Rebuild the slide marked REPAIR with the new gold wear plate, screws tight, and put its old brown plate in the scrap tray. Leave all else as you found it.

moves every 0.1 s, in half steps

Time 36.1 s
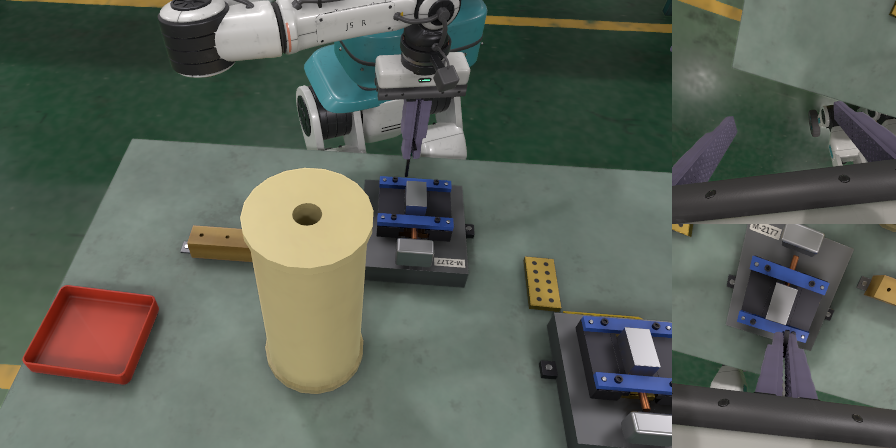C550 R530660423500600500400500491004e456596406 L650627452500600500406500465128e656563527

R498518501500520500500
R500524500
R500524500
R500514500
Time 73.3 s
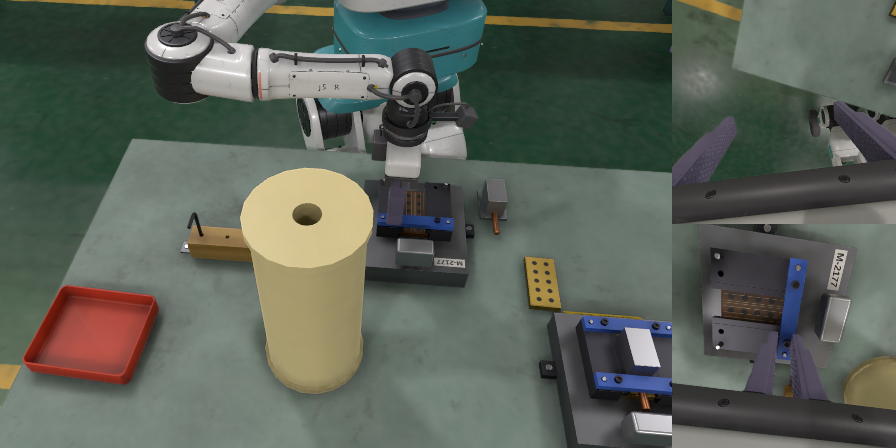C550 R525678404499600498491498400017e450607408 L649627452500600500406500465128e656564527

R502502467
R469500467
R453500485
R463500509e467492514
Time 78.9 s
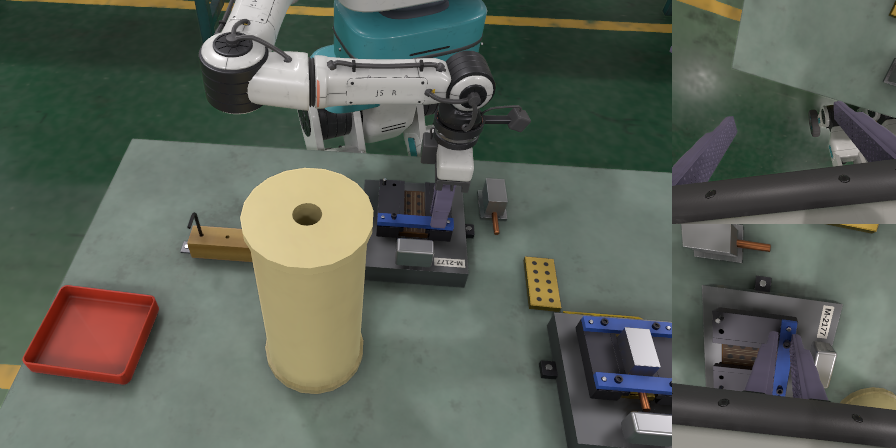C550 R541678403499600498491498400017e468608403 L649627452500600500406500465128e656563527

R499500466
R469500465e469496504
R455500486e451492507
R470500510e467492505
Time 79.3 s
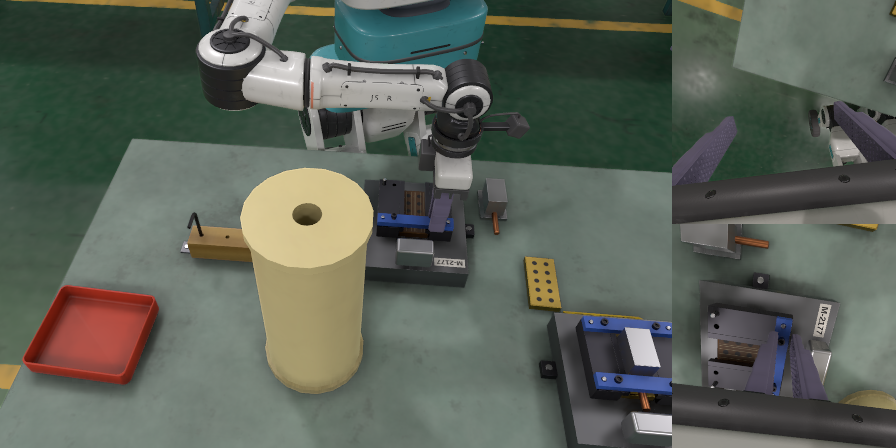C550 R541678401500600502493502400017e464607404 L650627453500600499407500465128e657563527

R502500532
R533500532
R547500513
R528500489
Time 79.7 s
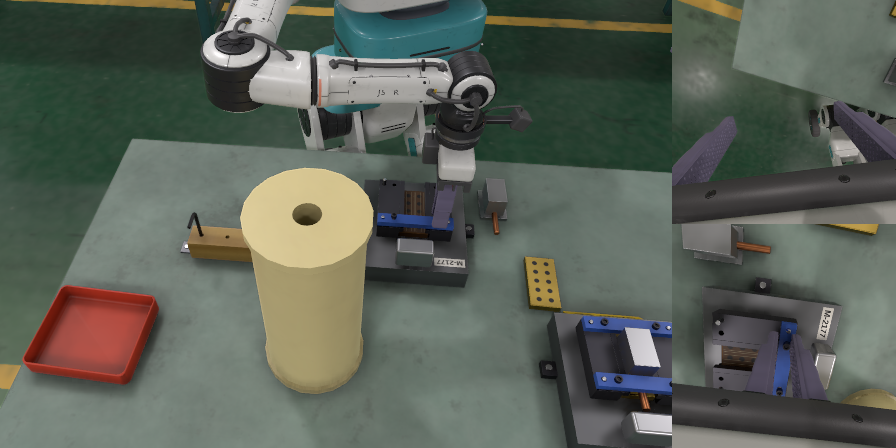C550 R543678402499600498491498400016e469607403 L650627452500600500406500465128e656564527

R495500467
R465500467
R453502485
R473500509
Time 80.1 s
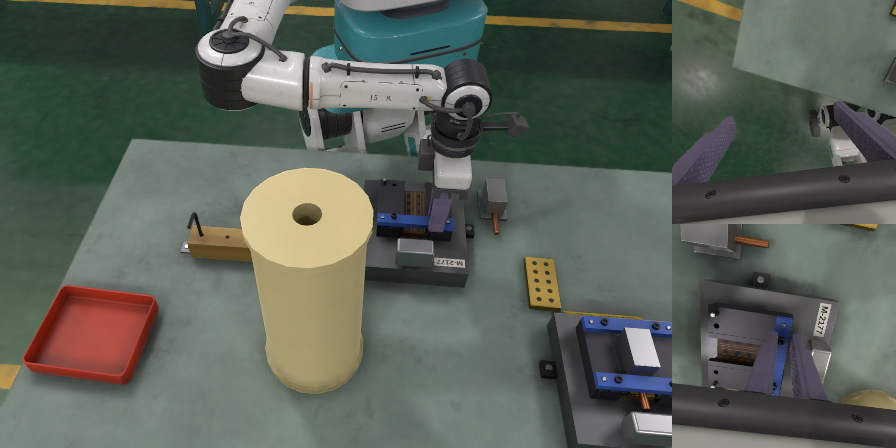C550 R539678401500600502493502400016e464608404 L650627453500600500407500465128e656564527

R499500530
R516500517
R519500492
R513500490
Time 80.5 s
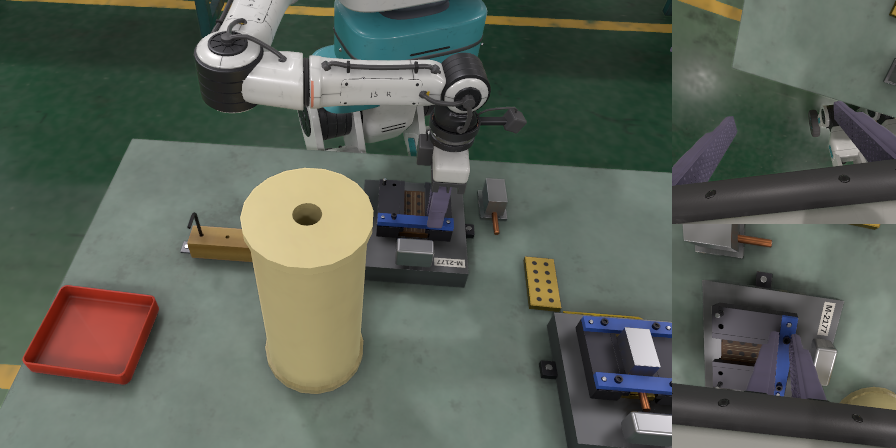C550 R540678402500600500492500400015e466608404 L650627452500600500406500465128e656564527

hold
hold
hold
R467498503500500500509
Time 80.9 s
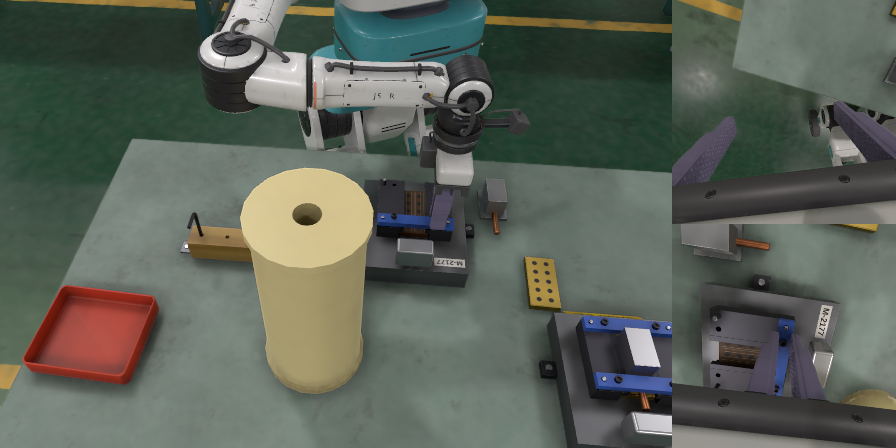C550 R541678401500600500492500400015e466608404 L650627452500600500406500465128e656564527

R437494504500500500514e438490512
R452494504
hold
hold
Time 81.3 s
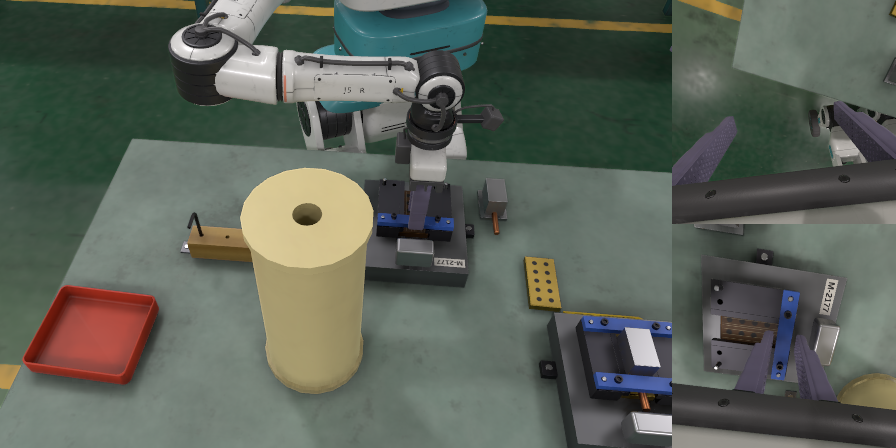C550 R532677402500600500492500400029e457606406 L650627452500600500406500465128e656563527

R500504500
R498510501
R500518500
R502514499
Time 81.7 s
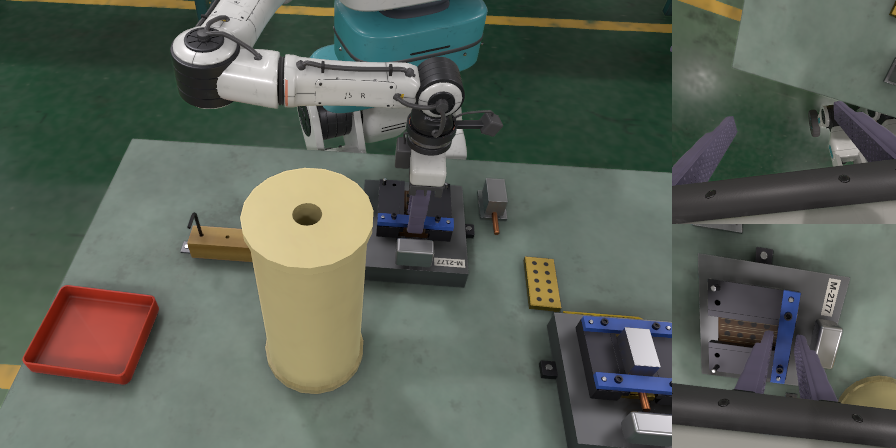C550 R532680402499600500492500400029e457608406 L650627452500600500406500465128e656564527

R502506499
R500502500
hold
R500500500500500500471
hold
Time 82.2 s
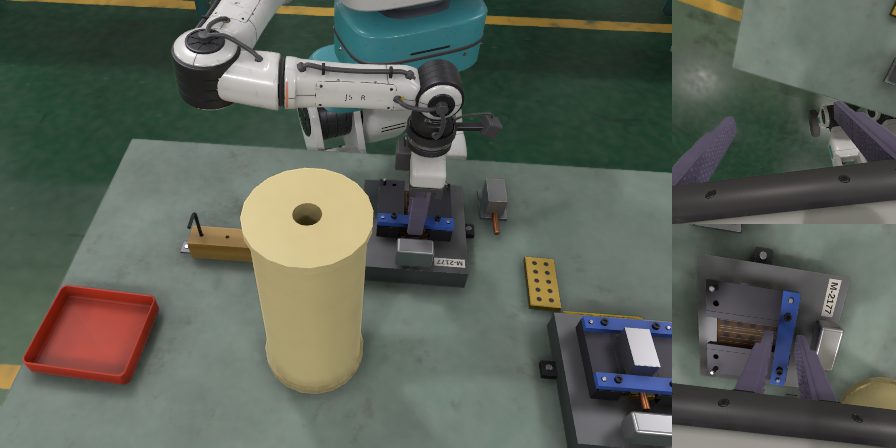C550 R532680402500600500492500400029e458608406 L650627452500600500406500465128e656564527

hold
hold
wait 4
R500496500
R500492500
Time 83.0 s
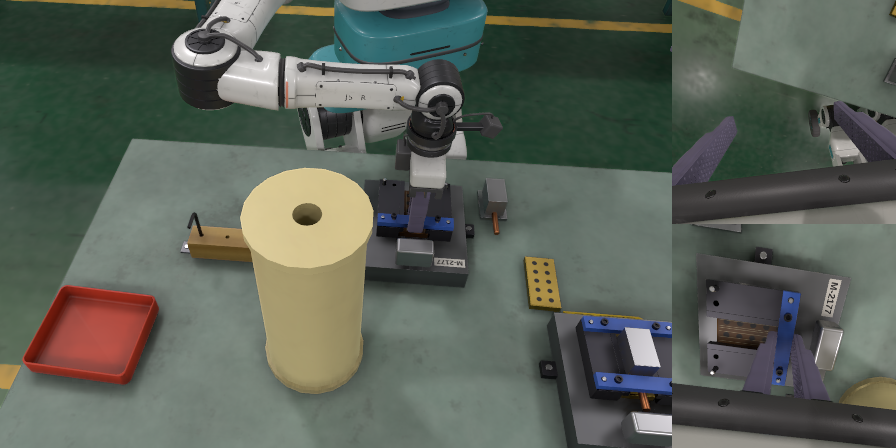C550 R532680402500600500492500400019e458608405 L650627452500600500406500465128e656564527

R500490500
R500490500
R500490500
R500490500
